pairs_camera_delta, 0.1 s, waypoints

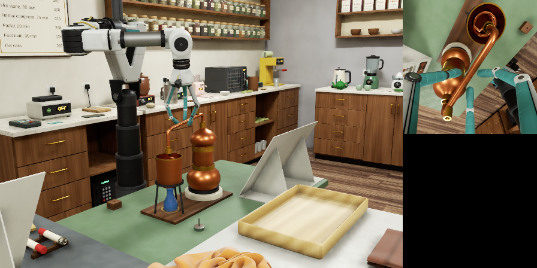R -65 -47 1454, 2 90 43, -80 -24 54, 34, tips 0 -25 199, 19 12 199, -20 12 199. Base. Camera 1292, -1 -98 -20

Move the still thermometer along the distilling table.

position x=+0 y=-22 z=-4 grip=+1 thumb thumb_x=+0 thumb_y=+0 thumb_z=+0 index index_x=+1 index_y=+0 index_z=+0 middle middle_x=-1 middle_y=+0 middle_z=+0 | base forward=+0 left=+0 turn_left=+0.0
